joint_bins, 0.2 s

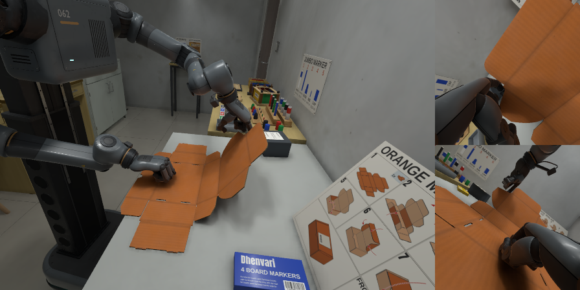R joints -31 14 -34 104 -74 -18 77, 408 -76 795, 46 9 -88, 87 14 47, 0, tips 37 66 99, 25 47 63, 6 40 65, -13 38 60. L joints 56 36 -68 97 36 -94 74, 587 87 935, -22 23 -95, -96 -20 17, 33, tips 17 -13 110, 27 -81 112, 6 -44 75, -13 -40 67. Torso joints 715. Base. Camera 651 -603 1249, -15 87 -47, 97 21 8

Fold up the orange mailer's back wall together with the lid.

128 128 128 128 128 128 128 0 128 128 128 128 128 129 128 128 128 128 128 128 115 144 134 172 116 120 144 87 128 128 128 128 128 128 128 128 128 128 128 128 128 128 128 128
